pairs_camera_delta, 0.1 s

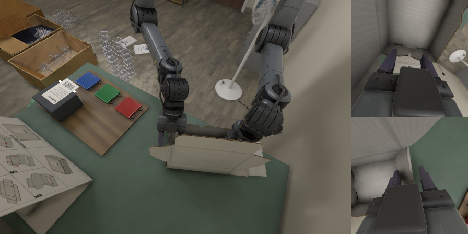R -21 103 587, -10 90 43, -99 -10 -2, 53. L 202 110 582, -7 51 86, 8 -86 51, 66. Base. Camera 1457, 8 -52 -85

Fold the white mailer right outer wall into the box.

R: position x=-3 y=-1 z=+1 rotation rx=+0.1 ry=-0.2 rz=+0.3 grip=-23 | L: position x=+0 y=+4 z=+13 rotation rx=+1.5 ry=+0.0 rz=+0.3 grip=+1 | base forward=+0 left=+0 turn_left=+0.0
